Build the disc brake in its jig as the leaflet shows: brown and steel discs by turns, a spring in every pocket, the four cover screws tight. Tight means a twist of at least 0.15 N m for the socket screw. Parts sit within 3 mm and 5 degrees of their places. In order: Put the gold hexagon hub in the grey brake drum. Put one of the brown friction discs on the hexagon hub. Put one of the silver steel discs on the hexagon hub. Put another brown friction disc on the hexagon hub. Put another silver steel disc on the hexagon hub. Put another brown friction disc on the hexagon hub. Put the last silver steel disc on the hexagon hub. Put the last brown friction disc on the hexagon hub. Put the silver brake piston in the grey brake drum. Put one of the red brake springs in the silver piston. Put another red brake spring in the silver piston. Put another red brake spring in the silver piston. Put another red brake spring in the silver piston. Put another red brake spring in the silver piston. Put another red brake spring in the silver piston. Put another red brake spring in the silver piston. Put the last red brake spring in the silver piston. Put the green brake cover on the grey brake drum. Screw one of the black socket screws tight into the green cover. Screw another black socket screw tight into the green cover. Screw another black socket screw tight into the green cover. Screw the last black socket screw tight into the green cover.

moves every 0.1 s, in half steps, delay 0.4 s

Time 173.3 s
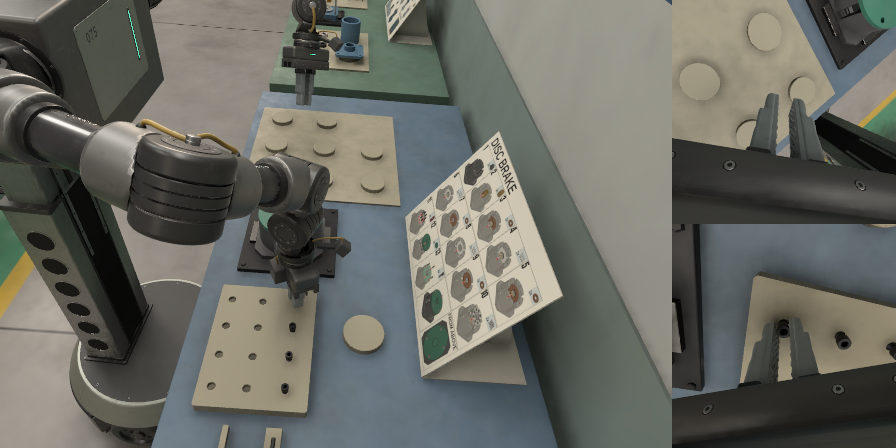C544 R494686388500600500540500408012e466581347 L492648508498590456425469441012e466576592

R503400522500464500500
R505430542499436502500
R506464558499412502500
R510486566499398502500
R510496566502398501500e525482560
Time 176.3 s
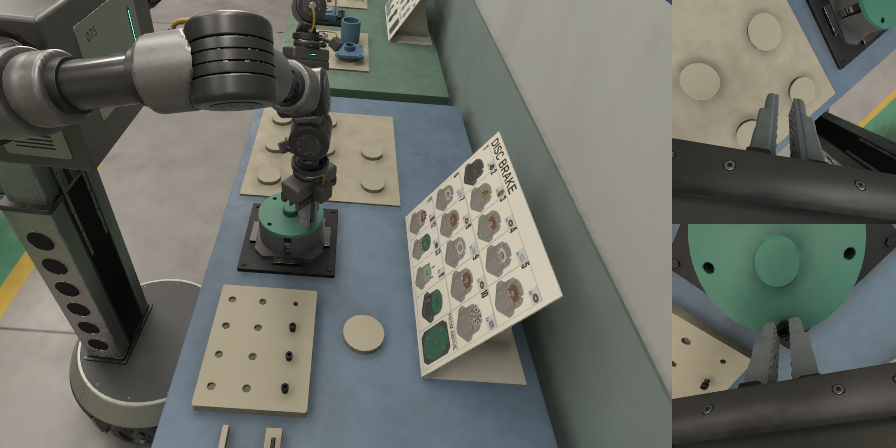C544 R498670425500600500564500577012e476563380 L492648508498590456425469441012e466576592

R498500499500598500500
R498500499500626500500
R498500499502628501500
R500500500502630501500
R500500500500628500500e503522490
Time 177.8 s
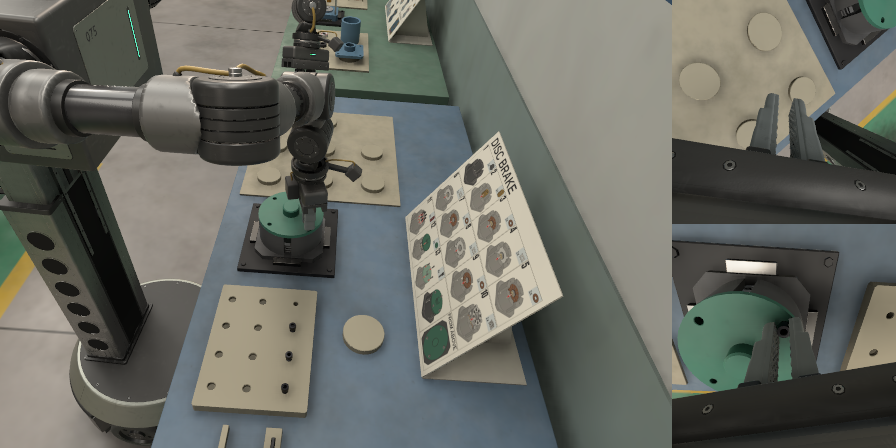C544 R498670425500600500513500401012e477577373 L492648508498590456425469441012e466576592

R500500497500628500500e500500500
R500500497500628500500e500500500
R500500497500630500500e500498503
R500500497500628500500e500500500
R498500499500628500500e500504500
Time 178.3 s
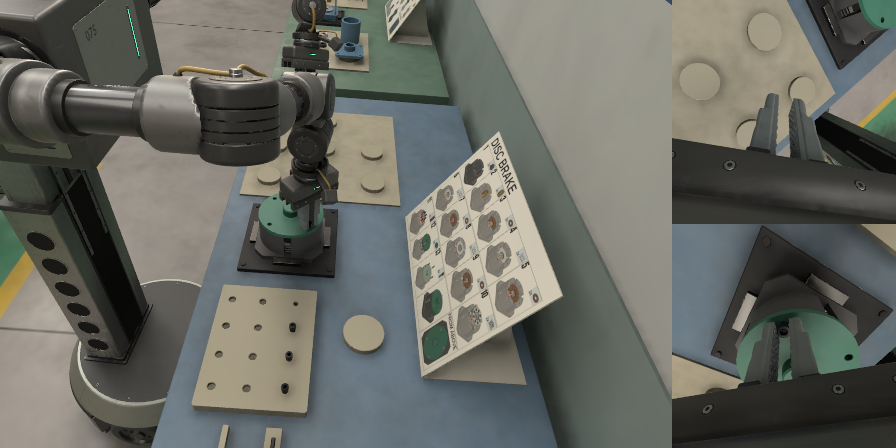C544 R498670425500600500416500446012e477577374 L492648508498590456425469441012e466575592

R498500499500630500500e499494502
R498500499500630500500
R498500499500622500510e500504497
R498500499500580500507
hold
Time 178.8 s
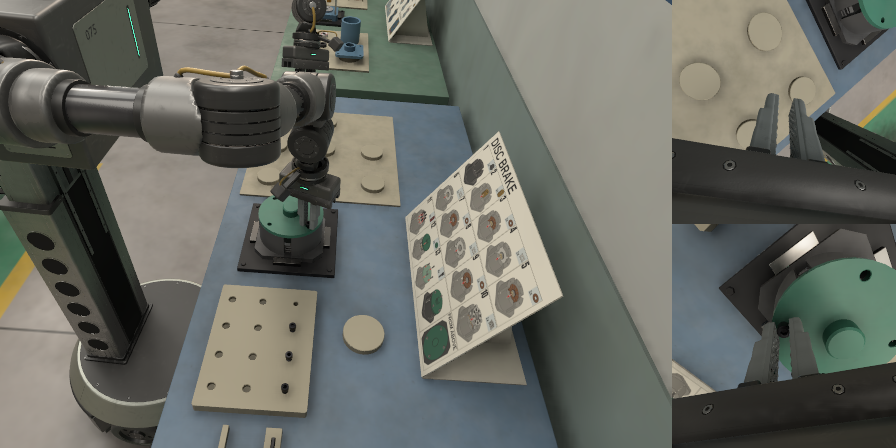C544 R499670425500600500414500551012e477577374 L492648508498590456425469441012e466575592

R500500500500506500500
R500500500
hold
hold
R500500500500450500500
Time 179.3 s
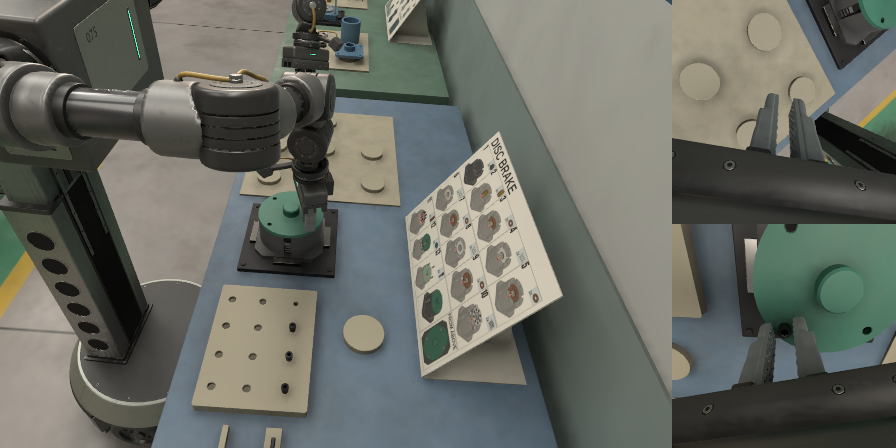C544 R498671425500600500477500597019e477578373 L492648507498590456425470441012e466576592

R500500500500400500500
R500500500500374500500e499476507
R500500500500372500500
R499500502500372500500
R497500500500372500500e497472510
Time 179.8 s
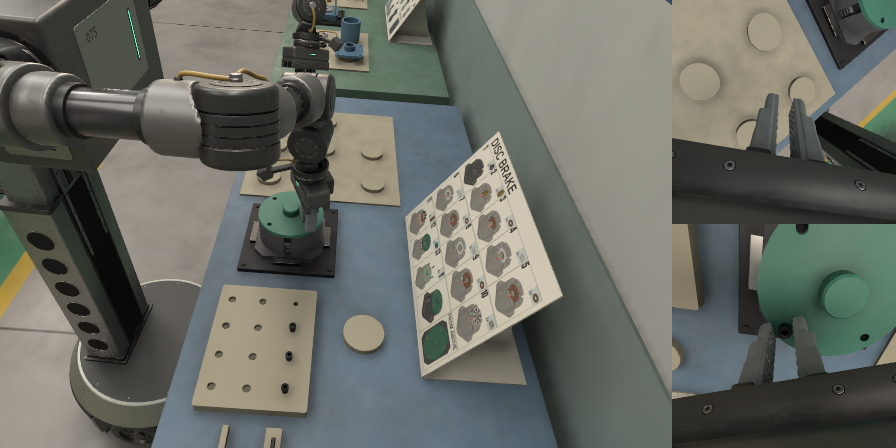C544 R499671425500600500458500591019e477578373 L492648508498590456425469441012e466576592

R498498499500372500500
R501498498500372500500
R500500500500372500500e497474513
R500500500500372500500
R500500500500372500500
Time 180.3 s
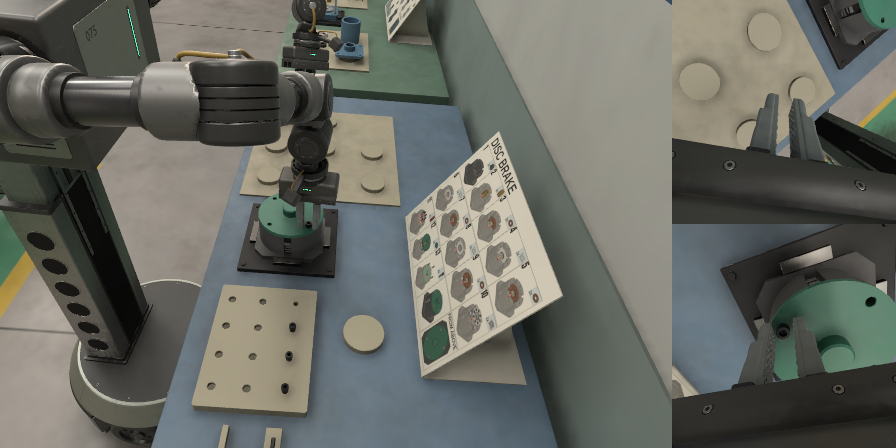C544 R498671425500600500400500502019e477572376 L492648508498590456425469441012e466575592

R500498500500372500500
R500500500500370500500e499492504
R500498500501372498500
R500500500500374500500e500500497
R500500500500372500500
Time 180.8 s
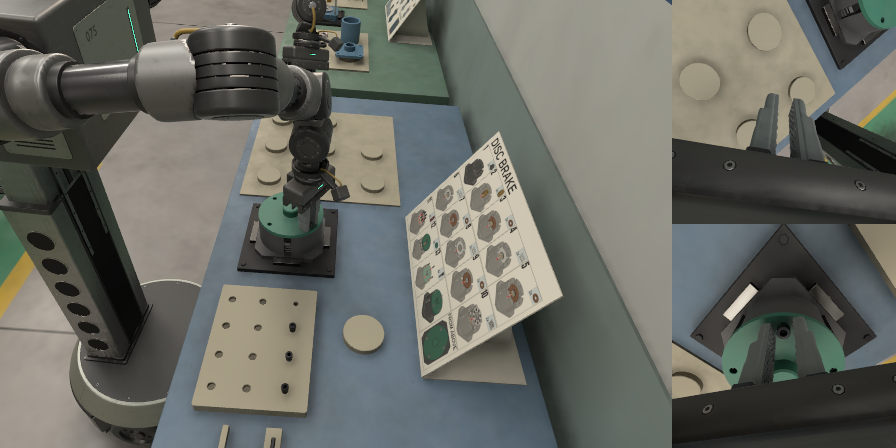C544 R498671425500600500453500412019e476566379 L492648508498590456425469441012e466575592

R498500499500372500500e501506496
R500498500500372500500
R498500499500372500500e501504496
R500500500500372500500
R500500500500374500500e500502497
